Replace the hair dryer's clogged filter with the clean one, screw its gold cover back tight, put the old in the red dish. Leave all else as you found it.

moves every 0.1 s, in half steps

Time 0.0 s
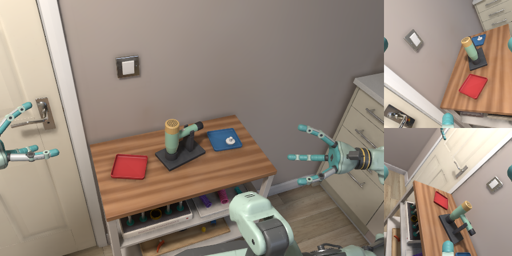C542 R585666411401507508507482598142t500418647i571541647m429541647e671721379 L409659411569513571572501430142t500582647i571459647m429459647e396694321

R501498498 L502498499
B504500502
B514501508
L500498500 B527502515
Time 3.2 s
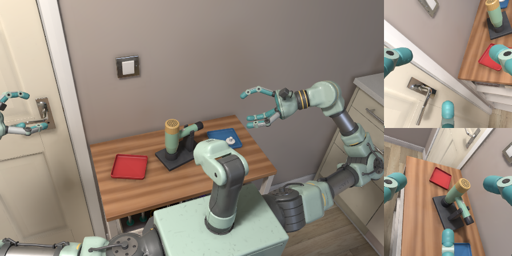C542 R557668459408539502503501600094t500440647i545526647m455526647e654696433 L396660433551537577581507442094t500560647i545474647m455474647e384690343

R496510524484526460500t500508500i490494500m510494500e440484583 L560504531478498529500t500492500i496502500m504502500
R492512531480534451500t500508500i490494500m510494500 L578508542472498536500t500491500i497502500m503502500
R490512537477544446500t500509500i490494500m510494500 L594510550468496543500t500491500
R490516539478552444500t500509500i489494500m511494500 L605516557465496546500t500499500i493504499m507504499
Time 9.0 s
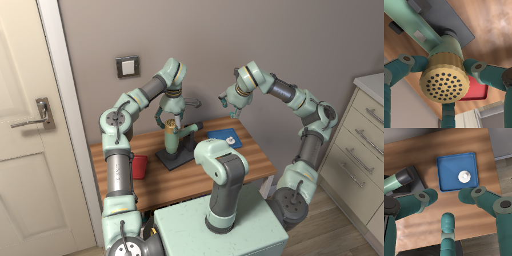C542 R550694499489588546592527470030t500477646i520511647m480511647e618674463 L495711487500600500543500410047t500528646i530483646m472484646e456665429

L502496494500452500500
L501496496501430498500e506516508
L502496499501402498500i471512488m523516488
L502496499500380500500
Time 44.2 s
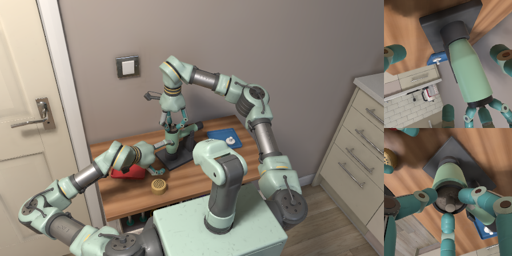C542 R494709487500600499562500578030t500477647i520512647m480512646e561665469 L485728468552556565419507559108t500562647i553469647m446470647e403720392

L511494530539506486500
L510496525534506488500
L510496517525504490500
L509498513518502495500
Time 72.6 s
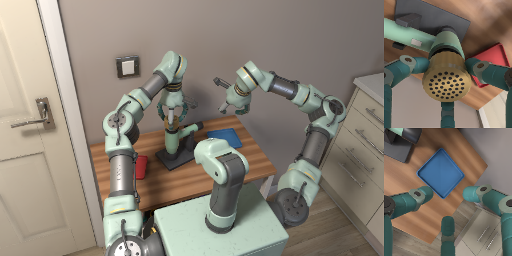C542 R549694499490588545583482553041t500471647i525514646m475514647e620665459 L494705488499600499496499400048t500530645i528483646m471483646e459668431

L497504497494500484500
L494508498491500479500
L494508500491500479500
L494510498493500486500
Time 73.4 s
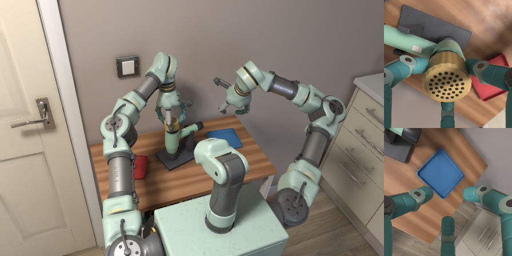C542 R549694499490588545583482553041t500471647i525514646m475514647e620665459 L494707488512599493496494400048t500530645i528483646m471483646e457671431

L506500491503500505500
L506502491508500515500
L506502491513500520500
L504504493513500520500
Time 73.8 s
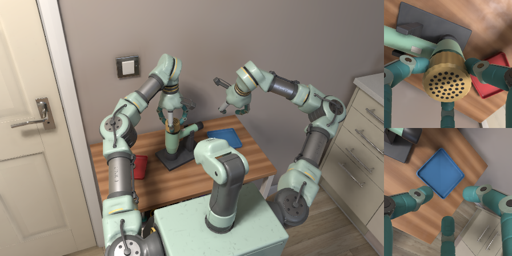C542 R549694499490588545583482553041t500471647i525514646m475514647e620665459 L495708487506600497496497400048t500530645i528483646m471483646e457672431

L499504496
L497504497
L494504498
hold
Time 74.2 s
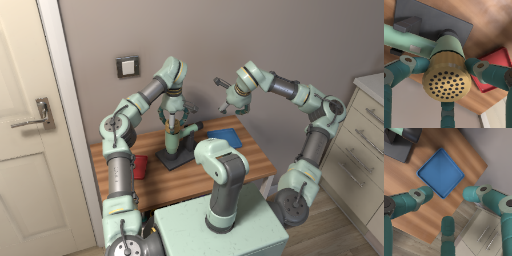C542 R549694499490588546583482553041t500471647i525514646m475514647e620665459 L495709487500600501496501400048t500530645i528483646m471483646e457672431

hold
hold
L499502496500516500500t500482493i475514488m525515488
L499502496500536500500t500483494i477513490m524514490
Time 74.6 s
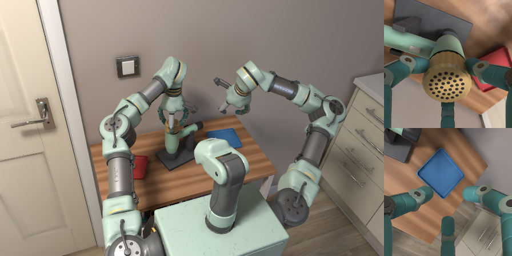C542 R549694499490588546583482553041t500471647i525514646m475514647e620665459 L495709487500600501493501400048t500530645i527483646m471483646e457672431

L499502498500564500500t500484495i478512491m522513491
L497502497500586500500t500485495i479512492
L497502497500610500500i480511492m521512492
L497502497500628500500t500486495m521511492
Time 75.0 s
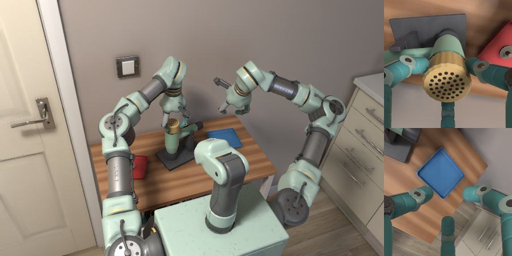C542 R549694499490588546583482553041t500471647i525514646m475514647e620665459 L495709487500600501447501415048t500531646i528483646m471483646e456670431

L497504497502640501500i481511492m520511492
L496502499502646501500
L498502499502648501500i481511493
L498502499499648502500
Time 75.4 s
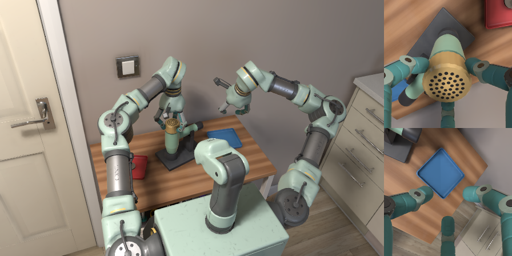C542 R549694499490588546583482553041t500471647i525514646m475514647e620665459 L495709488501600501402501478049t500531646i528483646m471483646e456667430

L498502499499646502500
L498502499499646502500
L500502500502646501500e508496502
L500502500502648501500
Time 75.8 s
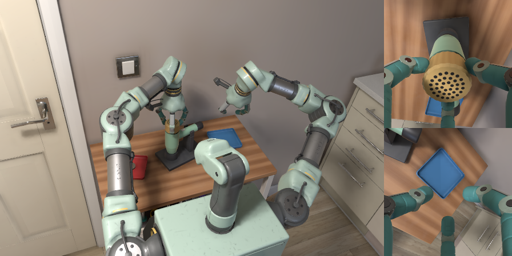C542 R549694499490588546583482553041t500471647i525514646m475514647e620665459 L495709488500600501417500556049t500531646i528483646m471483646e457664429

L500502500502648501500
L500502500502648501500
L502502499500646500500i482511493m519510493
L502502499499646502500
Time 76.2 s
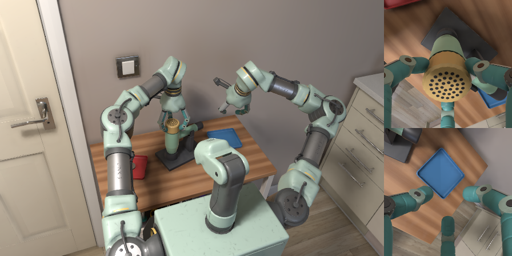C542 R549694499490588546583482553041t500471647i525514646m475514647e620665459 L495710488500600500483500599049t500531646i528483646m471483646e457662429

L502502499501646502500
L501502496502648501500
L501502496502648501500
L501502496500648500500
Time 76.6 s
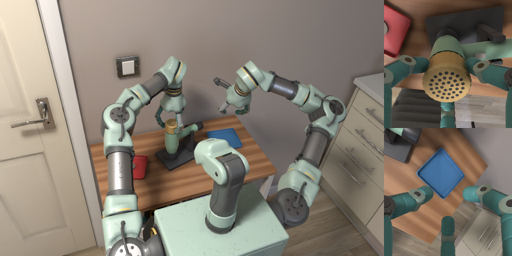C542 R549694499490588546583482553041t500471647i525514646m475514647e620665459 L495710488500600501560500580049t500531646i528483646m471483646e458660428

L501502496502648501500
L501502496502646501500
L502502494502646501500e501504502
L502502494500646500500
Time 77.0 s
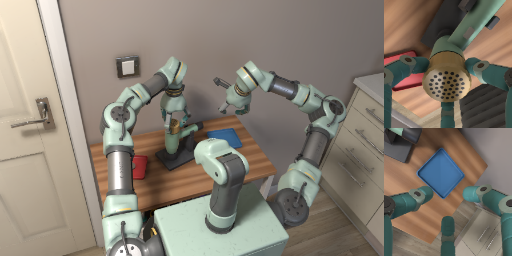C542 R549694499490588546583482553041t500471647i525514646m475514647e620665459 L495710488500600501599500512049t500531646i528483646m471483646e458658428

L500502494500648500500
L500502494500648500500
L500502494502648501500
L499502496502644501500
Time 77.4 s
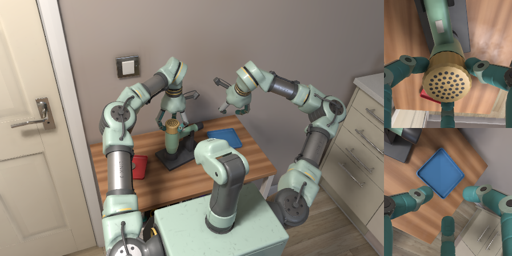C542 R549694499490588546583482553041t500471647i525514646m475514647e620665459 L495710488500600501577500436049t500531646i528483646m471483646e458658427

L499502496500624500500
L499502496500598500500t500490497i486508495m515508495
L499502496500562500500t500497499i495503499m505503499
Lt500501500i501500500m499500500
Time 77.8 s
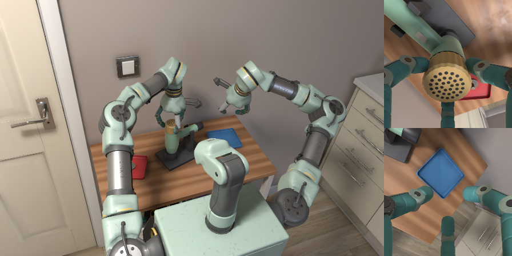C542 R549694499490588546583482553041t500471647i525514646m475514647e620665459 L495710487500600501535501406050t500532646i528483646m470483646e458657427

Lt500502500i502499500m499499500
Lt500503500i503499500m498498500
L499500496500498500500t500504500i503498500m497498500
L499498496500492500500t500506500i504498500m496498500
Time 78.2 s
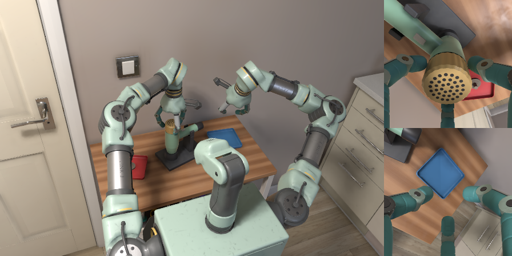C542 R549694499490588545583482553041t500471647i525514646m475514647e620665459 L495711487500600500533500406058t500536646i532481646m468481646e458657427

L499496496500474500500m497499500
L499496496500450500500
L501498496500416500500
L501498496501386498500i501500500
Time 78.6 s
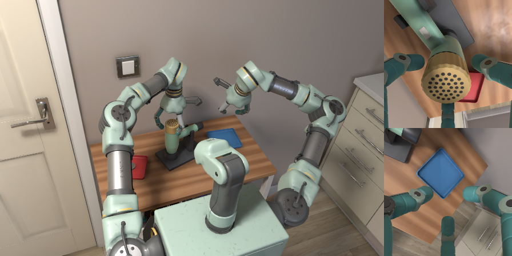C542 R549694499490588546583482553041t500471647i525514646m475514647e620665459 L495710487500600500560500420063t500539646i534480646m465480646e458657427

L501498498501366498500
L501498498501356498500e500516506
L500498500500354500500
L500498500500354500500
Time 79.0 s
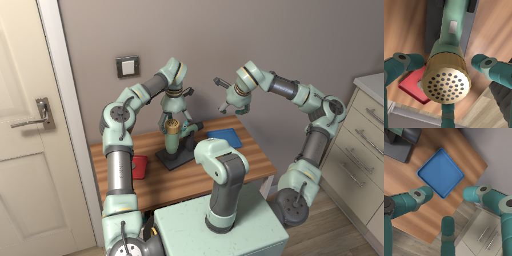C542 R549694499490588546583482553041t500471647i525514646m475514647e620665459 L496711488500600500599500487064t500539646i534480646m465480646e458658427

L498498499500354500500
L498498499500352500500
L497498497501352498500
L497498497501352498500
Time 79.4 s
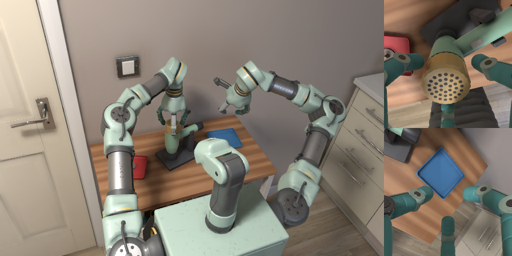C542 R549694499490588546583482553041t500471647i525514646m475514647e620665459 L496711488500600501577500564064t500539646i535480646m465480646e458659428

L497498497501354498500e500518506
L497498497500354500500
L497496497500354500500
L497496497500352500500
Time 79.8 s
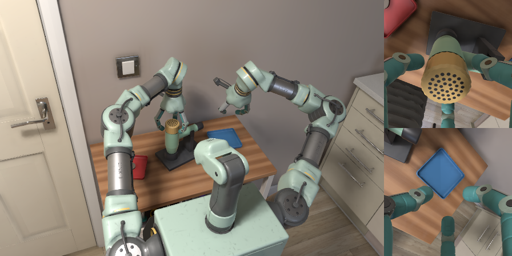C542 R549694499490588545583482553041t500471647i525514646m475514647e620665459 L495710488500600501507499600064t500539646i535480646m465480646e458661428

L497498497501352498500
L495498495501352498500e498520508
L495498495501354498500
L496498493501356498500t500497501i497502501m503502501
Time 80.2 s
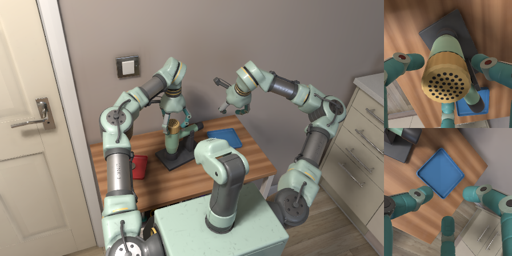C542 R549694499490588546583482553041t500471647i525514646m475514647e620665459 L495710488500600501431499573063t500539646i534480646m465480646e457663429

L498498493500372500500t500496501i496502501m504502501
L498498493498392499500t500496500i496502500m504502500
L499498496500430500500t500495500i495503500m505503500
L499498496500462500500t500495500i495503500m505503500
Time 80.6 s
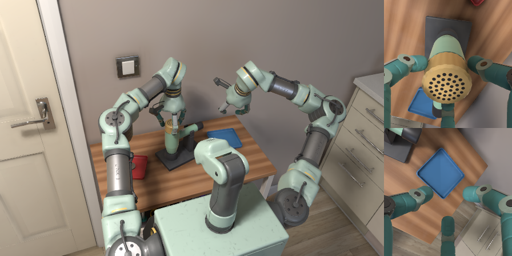C542 R549694499490588546583482553041t500471647i525514646m475514647e620665459 L494711488500600501403500525053t500534647i530483647m470482647e456665429

Lt500495500i495503500m500501500
L499498496500494500500t500499500i498501499m502502499
Lt500494498i490505497m510506497
L499498498t500488496i483509493m518511493
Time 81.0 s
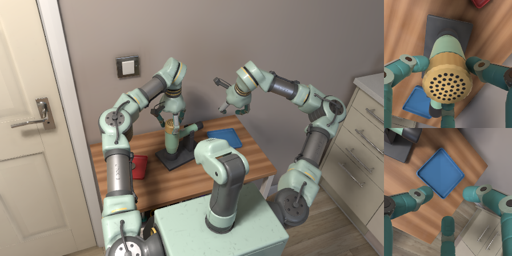C542 R549694499490588545583482553041t500471647i525514646m475514647e620665459 L495711488500600501402500520049t500532646i529484647m471483647e456665430

Lt500484494i479512491m522512491
hold
Li480511492m520511492
Lt500486495m520512492
hold
hold
L499496496
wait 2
L499496496500528500500
L499496498500558500500
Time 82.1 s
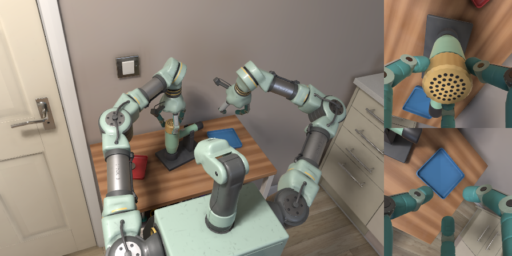C542 R549694499490588545583482553041t500471647i525514646m475514647e620665459 L495711488500600501403500523048t500531646i528484646m471484646e456665430

L499496498500596500500
L499496498500622500500
L501496496502638501500
L501496496502644501500i480510492m521510492
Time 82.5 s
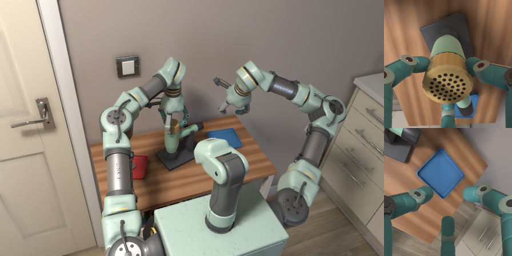C542 R549694499490588546583482553041t500471647i525514646m475514647e620665459 L495711488500600500433500574048t500531646i528484646m471484646e457663429

L501496496502646501500e508496502
L499496498499646502500
L501496498499648502500
L501496496500648500500
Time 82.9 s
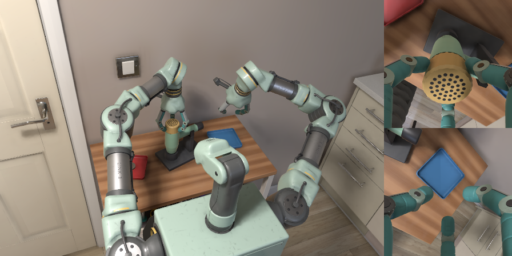C542 R549694499490588546583482553041t500471647i525514646m475514647e620665459 L495711488500600500508500600048t500531646i528484646m471484646e458662429

L501498496500648500500
L499498496502644501500
L499498496502632501500
L499496496502616501500
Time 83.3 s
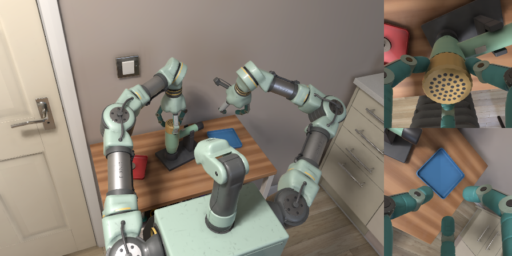C542 R549694499490588546583482553041t500471647i525514646m475514647e620665459 L495711488500600501577500563048t500531646i528484646m471483646e458660428

L499496496500596500500
L499496496500578500500
L499496496500560500500
L499496496502550501500
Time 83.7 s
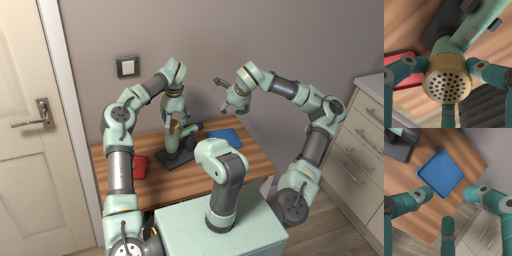C542 R549694499490588545583482553041t500471647i525514646m475514647e620665459 L495711488500600500598500520048t500531646i528483646m471484646e458659428

L500496494502542501500
L500496494502540501500i481512492m522509492
L500496494500540500500
L499496496500540500500
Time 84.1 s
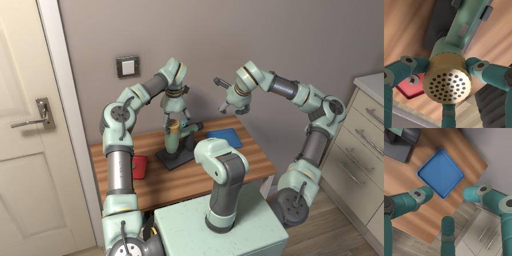C542 R549694499490588545583482553041t500471647i525514646m475514647e620665459 L495711488500600501600500497048t500531646i527483646m470484646e458658427

L499496496500540500500
L500496494500538500500m523507492
L500496494502532501500
L500496494502524501500i483515492m524505492
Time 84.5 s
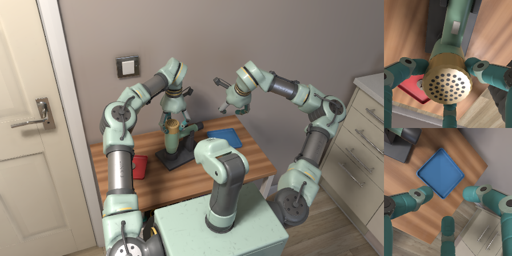C542 R549694499490588545583482553041t500471647i525514646m475514647e620665459 L495711488500600500597500477048t500531646i526480646m469486646e458658427

L500496494502520501500i484517492m525504492
L499498496500498500500i484519491m526502491
hold
Li485521491m526501491
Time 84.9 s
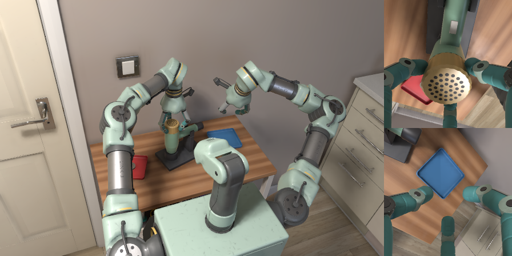C542 R549694499490588545583482553041t500471647i525514646m475514647e620665459 L495711488500600500597500475048t500530646i526480647m470486646e458658427

hold
hold
Lt500489497i485514494m520504494
Lt500496499i495506498m508501498
Lt500501500i501500500m499500500
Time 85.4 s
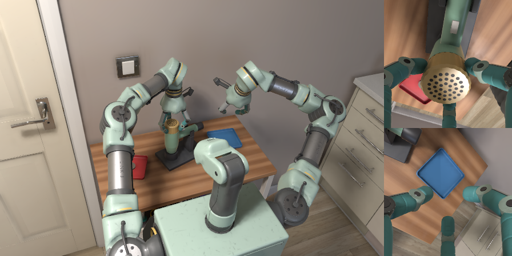C542 R549694499490588546583482553041t500471647i525514646m475514647e620665459 L495711488500600500597500477050t500531646i528480647m470485646e459658427

L499494496500506500500t500502500i502500500m498499500
L499482496500504500500t500503500i502500500m498498500
L497466495502502501500t500504500i503499500m497498500
L498448493506500500500t500512500i509496499m491493500
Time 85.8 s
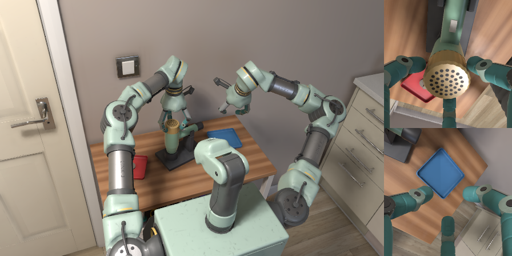C542 R549694499490588545583482553041t500471647i525514646m475514647e620665459 L495708488500600501597501475058t500535646i531479647m466483646e459657427

L497438489515500498500t500518500i515494499m487490500
L496436478526500497500
L491440462537498493500t500509500i508497500
L490444444543500493500
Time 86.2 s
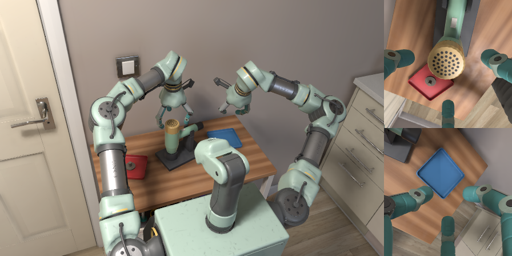C542 R549694499490588545583482553041t500471647i525514646m475514647e620665459 L495699485501599515597502475088t500552646i545473646m455474646e452651422

L489448427546500492500
L489454412541500493500i501500500
L487460401535500493500
L488472408526500495500
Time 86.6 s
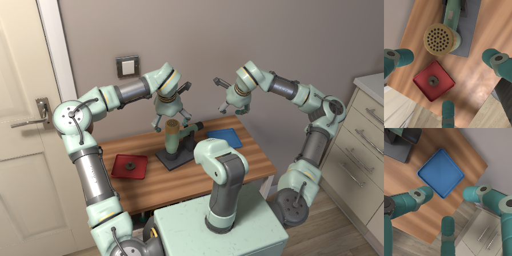C542 R549694499490588546583482553041t500471647i525514646m475514647e620665459 L493691472505593537597504476089t500553646i545473647m454474646e434647412

L490482423522500496500
L492492444518500496500
L494496461513502497500
L496498476
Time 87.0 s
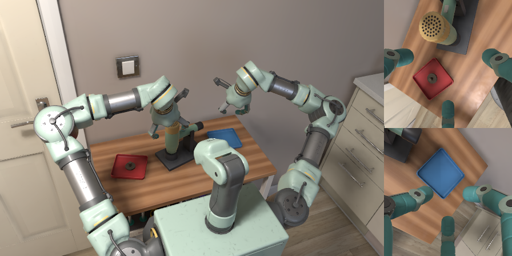C542 R549694499490588545583482553041t500471647i525514646m475514647e620665459 L492690464507588547597505476089t500553646i545473647m454474646e425646406

hold
hold
hold
hold
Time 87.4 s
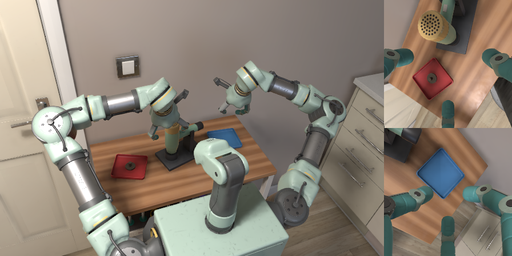C542 R549694499490588545583482553041t500471647i525514646m475514647e620665459 L492690463507588547597505476089t500553646i545473647m454474646e425646405

hold
hold
hold
hold
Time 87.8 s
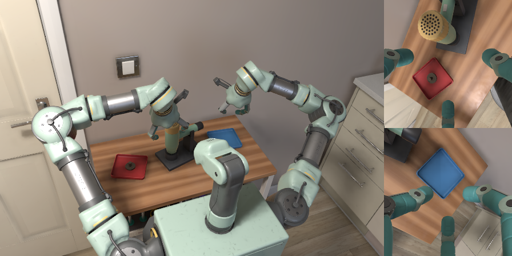C542 R549694499490588546583482553041t500471647i525514646m475514647e620665459 L492690463507588547597505476089t500553646i545473647m454474646e425646405

hold
hold
hold
hold
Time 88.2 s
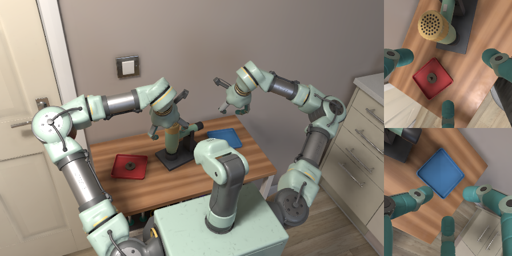C542 R549694499490588546583482553041t500471647i525514646m475514647e620665459 L492690463507588547597505476089t500553646i545473647m454474646e425646405

done
